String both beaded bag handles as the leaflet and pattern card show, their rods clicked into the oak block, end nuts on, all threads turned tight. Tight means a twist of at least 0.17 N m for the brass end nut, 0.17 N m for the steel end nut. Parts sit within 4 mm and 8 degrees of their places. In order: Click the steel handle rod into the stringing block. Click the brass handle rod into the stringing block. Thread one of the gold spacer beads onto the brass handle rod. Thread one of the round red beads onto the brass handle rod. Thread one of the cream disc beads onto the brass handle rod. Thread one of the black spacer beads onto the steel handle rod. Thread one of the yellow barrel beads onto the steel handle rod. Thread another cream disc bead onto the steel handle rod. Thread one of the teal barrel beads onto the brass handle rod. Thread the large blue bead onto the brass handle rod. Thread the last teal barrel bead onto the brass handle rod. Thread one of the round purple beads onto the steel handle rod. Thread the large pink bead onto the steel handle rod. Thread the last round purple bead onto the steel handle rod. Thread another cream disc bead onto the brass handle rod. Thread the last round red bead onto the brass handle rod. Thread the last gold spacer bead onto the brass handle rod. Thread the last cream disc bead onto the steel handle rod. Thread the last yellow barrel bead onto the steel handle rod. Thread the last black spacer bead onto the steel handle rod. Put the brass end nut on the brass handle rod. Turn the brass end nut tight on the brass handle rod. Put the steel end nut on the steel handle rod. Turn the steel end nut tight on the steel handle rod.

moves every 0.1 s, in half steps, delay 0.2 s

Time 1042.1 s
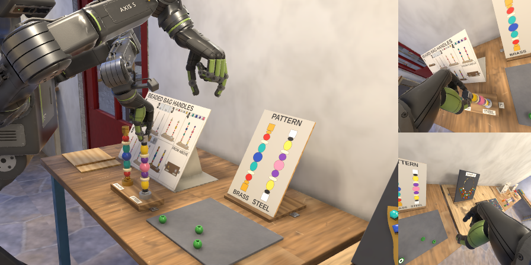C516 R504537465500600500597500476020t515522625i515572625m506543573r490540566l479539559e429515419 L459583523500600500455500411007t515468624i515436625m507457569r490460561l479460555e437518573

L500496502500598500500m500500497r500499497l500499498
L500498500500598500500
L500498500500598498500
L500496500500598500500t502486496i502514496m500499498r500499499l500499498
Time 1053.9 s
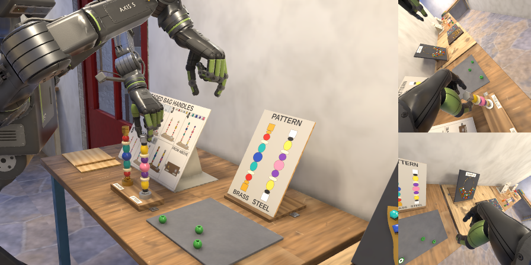C516 R504537465500600500597500476020t515522625i515572625m506543573r490540566l479539559e429515419 L459583523500600500432500573020t515477624i515429626m507457574r490460566l479461560e424502608

L498498500500474500500
L496498501500492500500
hold
hold
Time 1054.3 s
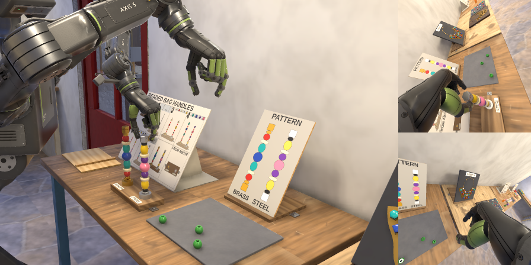C516 R504537465500600500597500476020t515522625i515572625m506543573r490540566l479539559e429515419 L460583523500600500410500544020t515477624i515429626m507457574r490460566l479461560e424500602

Lt500496500i500506500
hold
Lt500496500i500506500
Lt500496500i500506500
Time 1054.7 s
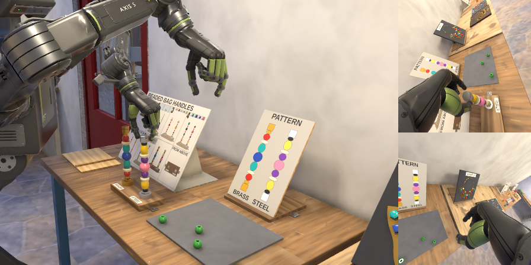C516 R504537465500600500597500476020t515522625i515572625m506543573r490540566l479539559e429515419 L460583523500600500410500544016t515476624i515431626m507457574r490460566l479461560e424500602

Lt500501500i501506500
Li501506500
Lt500499500i500503500
Lt501490498i501510497m499500499r500500499l500500499
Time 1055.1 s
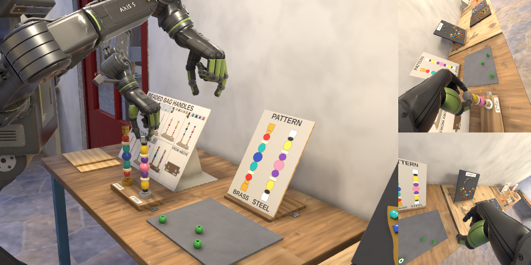C516 R504537465500600500597500476020t515522625i515572625m506543573r490540566l479539559e429515419 L460583523500600500410500544012t515475624i516439626m507457574r490460566l479461560e424500602

Lt502480495i503518493m500500497r500500497l500500497
Lt503473491i505525488
L496498501500512500500m500500497r500500497l501500497
L496498501500536500500t503473491i505525489m500500497r500500497l501499498
L498498502500552500500t503474491m500500497l501499498e501516534
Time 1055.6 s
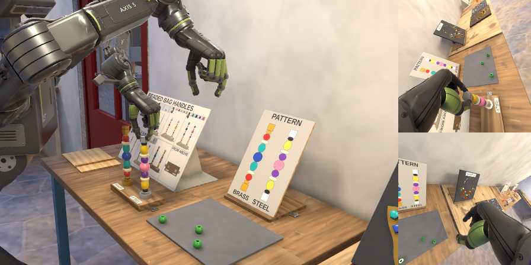C516 R504537465500600500597500475020t515522625i515572625m506543573r490540566l479539559e429515419 L460583523500600500411500545008t515472624i516441625m507457571r490460563l479461557e424500602

L498498502500560500500m500500497r500500497l500500498
L498498500500562498500
L498498500500564498500t501475491m500500497r500499497l500500498e524572545
L498498500500566500500e536608546
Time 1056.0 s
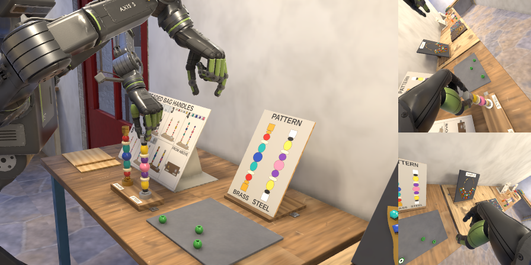C516 R504537465500600500597500476020t515522625i515572625m506543573r490540566l479539559e429515419 L459583523500600500435500576008t516472624i516441625m507456567r490460560l479460554e425504609

L498498502500568500500m500500497r500499498l500499498
L498498502500574498500
L498498502502582498500
L498498502502590500500t498474491m500499499r500499499l500499499
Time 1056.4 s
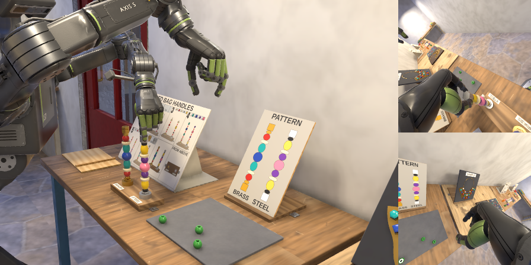C516 R504537465500600500597500476020t515522625i515572625m506543573r490540566l479539559e429515419 L459583523500600500488500599008t518472624i516441625m507456564r490459557l478459552e432528617

L498498502502594500500
L496498503502596500500e532532425
L496498503502598500500t497475491r499499499
L498498502502594498500
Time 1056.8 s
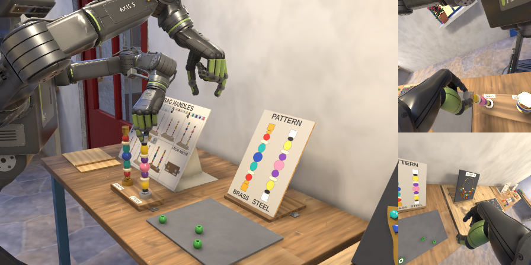C516 R504537465500600500597500475020t515522625i515572625m506543573r490540566l479539559e429515419 L459583523500600500546500589008t519471624i516441626m507455563r490458556l478458551e438538611

L498498502502578498500e516498421
L498498502502556500500t495476491r500499500
L498498502504528499500
hold
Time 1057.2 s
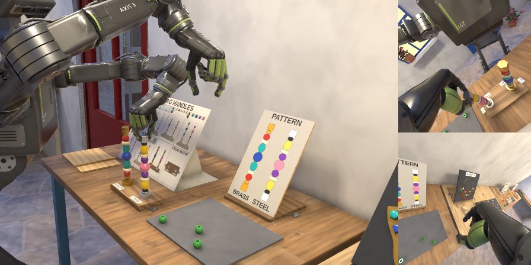C516 R504537465500600500597500476020t515522625i515572625m506543573r490540566l479539559e429515419 L459583523499600498591501541008t520471624i515440626m507455563r490457556l478458551e443541592

Lt493476491i505526488
hold
Lt495485496i503516494
L498496502t499497499i500503499
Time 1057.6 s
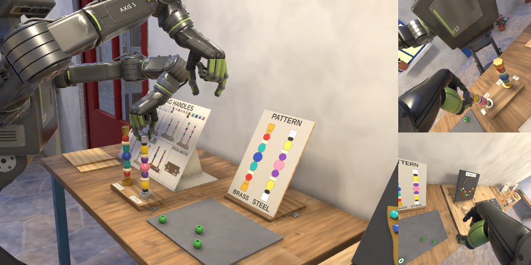C516 R504537465500600500597500476020t515522625i515572625m506543573r490540566l479539559e429515420 L459583523499600500593501538008t520471624i516440626m507455563r490457556l478458551e443541590

L498496502500494498500t500502500i500498500
L498496502500474498500t500504500i500497500
L498496502500450500500t499508500i500491499m500500502r500501501l500501501
L498498502498432500500t497508500i499489499m500501505r500500503e488496562
